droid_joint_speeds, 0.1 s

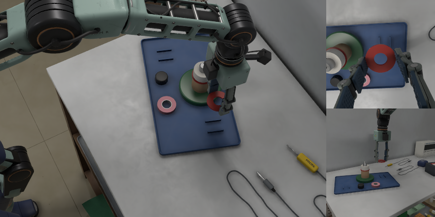R joints 10 59 0 52 0 69 -10, 689 -113 138, 1 0 -100, 0 -100 0, 55. Torso joints 399. Camera 320 -605 1143, 20 44 -87, 93 -36 3

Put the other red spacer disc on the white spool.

[-0.31, -0.07, 0.00, -0.01, 0.00, 0.08, 0.31, 0.68, 0.000]
